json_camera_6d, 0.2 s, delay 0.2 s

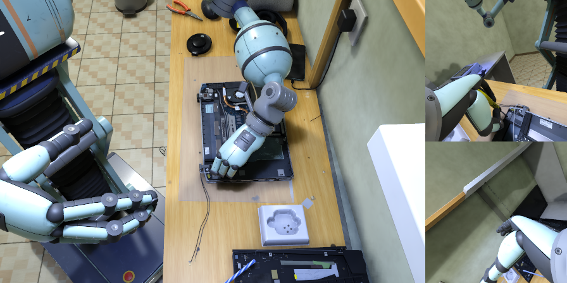R -107 23 369, 68 -37 63, 67 67 -33, 96, tips 15 -12 123, 21 106 124, 4 106 125, -13 107 122. L 24 61 841, -23 53 82, 59 -59 55, 7, tips 17 -31 106, 18 -62 108, 7 -44 74, -10 -40 66. Camera 814, 1 -55 -84
{"right": {"position": [-0.107, 0.023, 0.369], "rotation": [0.299, -0.649, -0.699, 0.666, 0.667, -0.335], "gripper": 0.096, "thumb": [0.015, -0.012, 0.123], "index": [0.021, 0.106, 0.124], "middle": [0.004, 0.106, 0.125], "ring": [-0.013, 0.107, 0.122]}, "left": {"position": [0.024, 0.061, 0.841], "rotation": [-0.775, -0.606, 0.179, 0.591, -0.593, 0.547], "gripper": 0.007, "thumb": [0.017, -0.031, 0.106], "index": [0.018, -0.062, 0.108], "middle": [0.007, -0.044, 0.074], "ring": [-0.010, -0.040, 0.066]}}

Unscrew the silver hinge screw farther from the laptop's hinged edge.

{"right": {"position": [-0.107, 0.023, 0.369], "rotation": [0.298, -0.650, -0.699, 0.666, 0.666, -0.335], "gripper": 0.096, "thumb": [0.015, -0.012, 0.123], "index": [0.021, 0.106, 0.124], "middle": [0.004, 0.106, 0.125], "ring": [-0.013, 0.107, 0.122]}, "left": {"position": [0.024, 0.062, 0.842], "rotation": [-0.775, -0.606, 0.179, 0.590, -0.594, 0.547], "gripper": 0.000, "thumb": [0.018, -0.036, 0.106], "index": [0.019, -0.057, 0.108], "middle": [0.007, -0.044, 0.074], "ring": [-0.010, -0.040, 0.066]}}
